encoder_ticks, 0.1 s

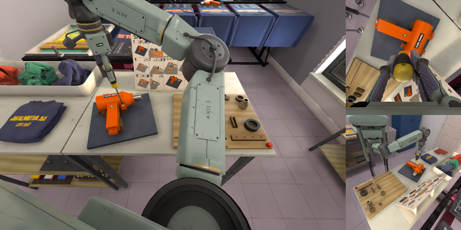R joints -5 109 -72 83 -71 109 -51, 565 404 244, -1 1 -100, 57 82 0, 30. Torso joints 611. Base. Head 20 50. Camera 229 27 536, 60 22 -77, 34 -94 0
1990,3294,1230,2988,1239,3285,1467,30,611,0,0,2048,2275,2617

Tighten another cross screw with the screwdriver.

1990,3296,1228,2985,1245,3289,1141,22,610,0,0,2048,2276,2617
